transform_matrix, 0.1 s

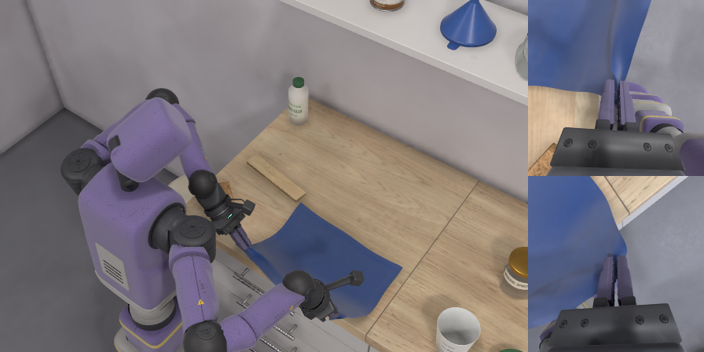R 166 -438 120, 41 -23 -88, -50 -86 -1, 4. L 192 -167 116, -1 -64 -77, -100 2 0, 4. Camera -480 -806 1438, 50 42 -76, 61 -79 -3
right matrix: 0.763 -0.503 0.406 0.166 -0.448 -0.864 -0.230 -0.438 0.466 -0.006 -0.885 0.120; gripper: 0.004
left matrix: -0.021 -1.000 -0.014 0.192 -0.765 0.025 -0.643 -0.167 0.643 -0.003 -0.766 0.116; gripper: 0.004

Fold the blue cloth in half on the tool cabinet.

right matrix: 0.767 -0.518 0.378 0.157 -0.464 -0.855 -0.230 -0.435 0.443 0.001 -0.896 0.122; gripper: 0.003
left matrix: -0.065 -0.996 -0.056 0.185 -0.758 0.086 -0.647 -0.164 0.649 0.000 -0.761 0.118; gripper: 0.003
